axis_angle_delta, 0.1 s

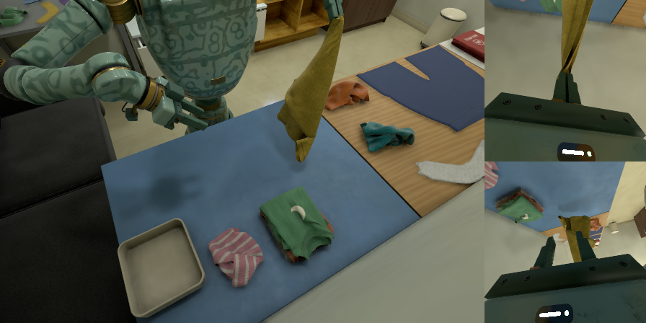R 420 -160 311, 13 70 -70, -98 17 -1, 40. L 441 171 501, 81 -12 -58, 15 99 0, 2. Base. Camera 840 -266 746, -49 27 -83, 46 89 2

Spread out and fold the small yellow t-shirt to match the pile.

right position: -0.1 -0.1 0.1; rotation: 0.37 -0.69 0.62 0.1
left position: -0.1 0.0 0.1; rotation: 0.32 -0.94 -0.13 0.1; gripper: 0.4
base: 0.1 0.0 0.0
